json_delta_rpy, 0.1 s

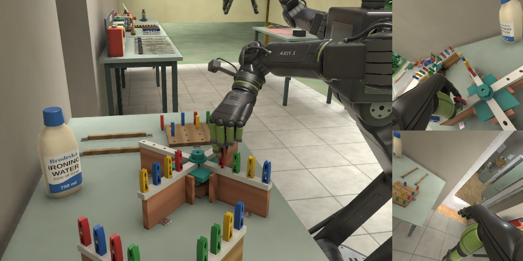R 352 -383 383, 0 0 -100, 100 0 0, 96, tips 15 -12 123, 21 106 124, 4 106 125, -13 107 122, -28 104 102. L 460 352 128, 4 4 -100, -55 -83 -5, 0, tips 15 -37 124, 16 -57 125, 7 -45 63, -10 -43 56, -22 -41 51. Base. Camera 506 1062 464, 1 -93 -38, -100 -2 0

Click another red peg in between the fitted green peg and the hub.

{"left": {"position": {"x": -0.8, "y": -0.1, "z": -0.7}, "rotation": {"roll": 0.1, "pitch": 0.3, "yaw": 0.0}}}
